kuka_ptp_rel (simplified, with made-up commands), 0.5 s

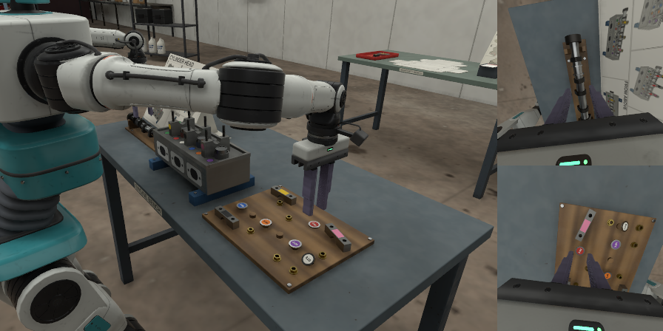R joints 97 71 -109 88 -87 77 -65, 454 -464 52, 0 0 -100, -99 15 0, 34. L joints 91 58 -97 91 -89 84 -65, 494 345 85, 0 0 -100, 99 -15 0, 45. Torso joints 358. Base. Camera -178 -865 504, 65 63 -43, 70 -71 1

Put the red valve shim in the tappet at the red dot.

R: PTP_REL {A1 -1.87, A2 -0.39, A3 -0.36, A4 -1.29, A5 -0.15, A6 -2.11, A7 -0.84}
